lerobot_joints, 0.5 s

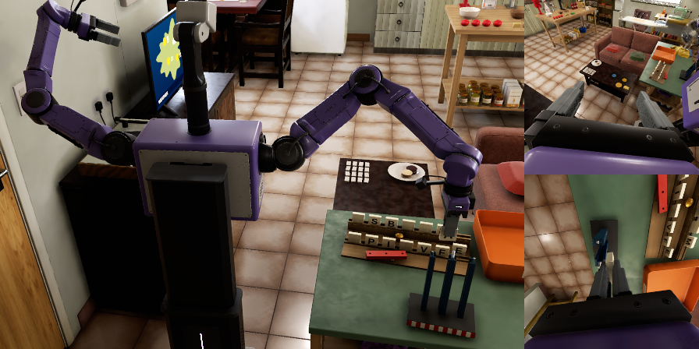R joints 149 42 -115 96 74 -81 -26, -65 -683 296, 1 0 -100, 100 -1 1, 10. L joints 148 71 70 70 117 110 -90, 480 378 652, 37 -82 -43, -93 -34 -13, 94. Torso joints 820. Base. Camera -1214 -348 1148, 85 12 -52, 12 -99 -3
{"right_j1.pos": 148.5, "right_j2.pos": 42.2, "right_j3.pos": -114.6, "right_j4.pos": 95.9, "right_j5.pos": 73.6, "right_j6.pos": -81.4, "right_j7.pos": -25.8, "right_grip.pos": 11, "left_j1.pos": 147.5, "left_j2.pos": 70.6, "left_j3.pos": 69.6, "left_j4.pos": 70.1, "left_j5.pos": 116.6, "left_j6.pos": 110.0, "left_j7.pos": -90.5, "left_grip.pos": 100, "t1.pos": 819.8, "forward.pos": 0.0, "left.pos": 0.0, "turn_left.pos": 0.0}

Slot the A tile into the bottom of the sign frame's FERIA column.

{"right_j1.pos": 149.7, "right_j2.pos": 44.4, "right_j3.pos": -117.6, "right_j4.pos": 97.0, "right_j5.pos": 74.4, "right_j6.pos": -80.5, "right_j7.pos": -20.8, "right_grip.pos": 0, "left_j1.pos": 147.6, "left_j2.pos": 70.7, "left_j3.pos": 69.6, "left_j4.pos": 70.2, "left_j5.pos": 116.6, "left_j6.pos": 110.0, "left_j7.pos": -90.5, "left_grip.pos": 100, "t1.pos": 819.8, "forward.pos": 0.0, "left.pos": 0.0, "turn_left.pos": 0.0}
